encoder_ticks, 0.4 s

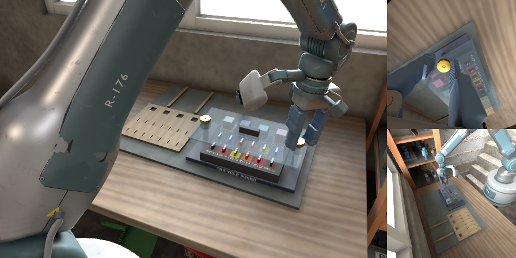R joints 22 38 94 4 54 -68, 557 -203 98, -7 8 -99, -69 72 11, 35. Torso joints 144. Base. Camera -29 -254 559, 71 37 -60, 44 -90 -4
2301,2477,3118,2088,2660,1271,35,144,0,0,2048

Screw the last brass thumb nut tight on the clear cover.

2289,2476,3119,2012,2660,757,35,144,0,0,2048
